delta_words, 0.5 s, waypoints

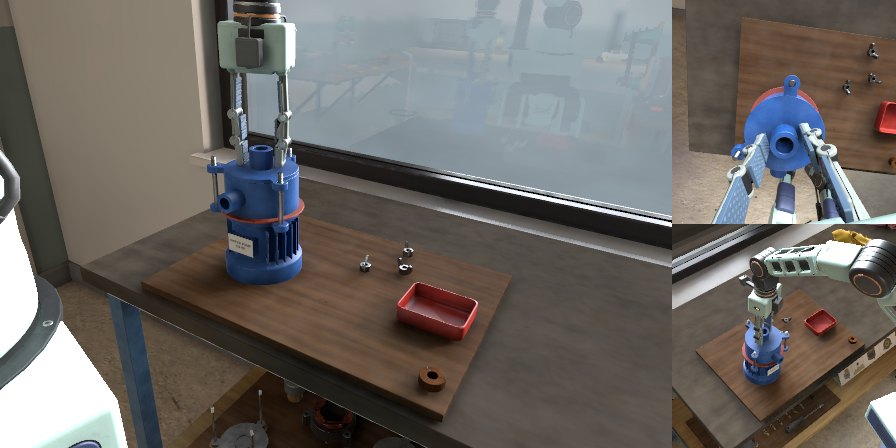R -108 210 701, 0 100 0, 99 0 -14, 46. Base. Camera 423, 2 42 91, 100 -4 0

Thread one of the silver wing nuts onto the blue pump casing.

R right 2 up 39 near 1 ccw 7 close 1 B500500500
